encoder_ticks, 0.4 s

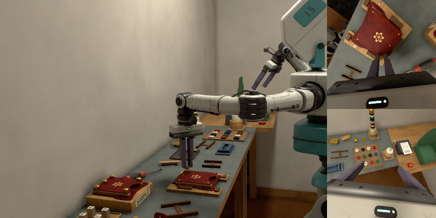R joints 80 63 -35 121 -101 112 49, 462 -330 1132, 57 -3 -82, -6 -100 0, 128. L joints 96 80 -96 93 -89 90 166, 421 492 898, 0 0 -100, 46 89 0, 16. Torso joints 328. Base. Camera -331 1575 1338, 61 -77 -16, -79 -62 -4
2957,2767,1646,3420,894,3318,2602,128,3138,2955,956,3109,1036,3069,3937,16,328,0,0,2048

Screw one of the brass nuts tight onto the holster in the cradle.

2957,2767,1646,3420,894,3318,2601,128,3135,2958,955,3109,1035,3065,3932,7,328,0,0,2048
